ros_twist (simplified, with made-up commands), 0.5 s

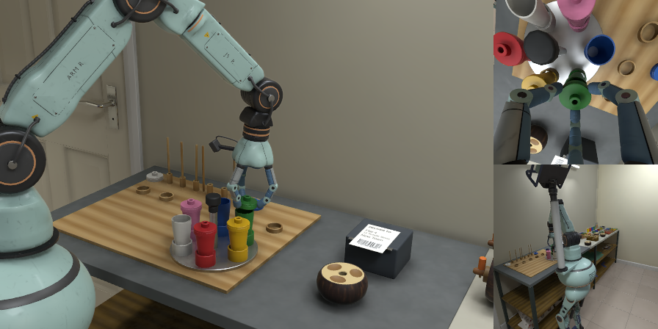R 436 -228 130, -10 8 -99, 99 -13 -11, 45, tips 0 -31 146, 26 14 146, -27 15 146. Base. Camera -617 -914 683, 79 51 -35, 55 -84 1

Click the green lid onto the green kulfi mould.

twist: {linear: {x: -0.004, y: 0.006, z: -0.017}, angular: {x: 0.00, y: 0.00, z: 0.00}}
gripper: {position: 0.030}
thumb: {thumb_x: 0.000, thumb_y: 0.000, thumb_z: 0.000}
index: {index_x: 0.001, index_y: -0.004, index_z: 0.001}
middle: {middle_x: 0.001, middle_y: 0.002, middle_z: 0.002}
cmd_vel: {linear: {x: 0.000, y: 0.000}, angular: {z: 0.000}}
